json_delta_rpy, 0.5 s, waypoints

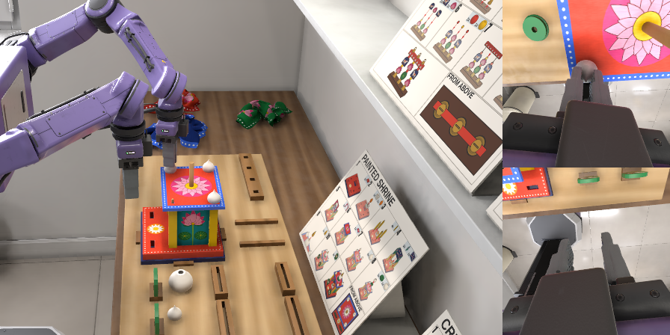R 429 -287 300, 0 0 -100, 17 -99 0, 39. L 499 2 205, 1 0 -100, -18 -98 0, 14. Base. Camera 563 -1438 1012, 9 86 -50, 100 -7 6

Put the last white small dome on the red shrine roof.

{"right": {"position": {"x": 3.2, "y": -0.1, "z": -0.8}, "rotation": {"roll": 0.0, "pitch": 0.2, "yaw": 0.0}}, "left": {"position": {"x": 0.5, "y": 0.7, "z": 6.7}, "rotation": {"roll": 0.2, "pitch": 0.4, "yaw": 0.0}, "grip": 0.41}}
